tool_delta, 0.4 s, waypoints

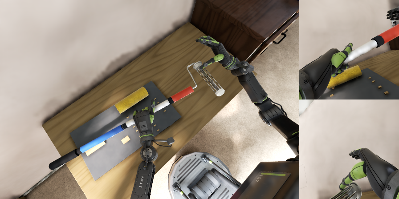R 228 580 458, -98 2 -21, -17 -67 73, 96, tips 13 -13 122, 21 106 124, 4 106 125, -13 107 122, -28 103 103. L -12 745 262, 9 60 79, 37 72 -59, 0, tips 65 -96 79, 21 -32 69, 6 -31 57, -11 -30 52, -28 -41 67. Base. Camera 1668, 0 92 38, 100 0 0

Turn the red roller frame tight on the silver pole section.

R526506465507501496479t502516502i500483501m500487500r500488500l500489505 L501500499500501499500t500501501i500499495m500497500r500498497l500499498 B500500500
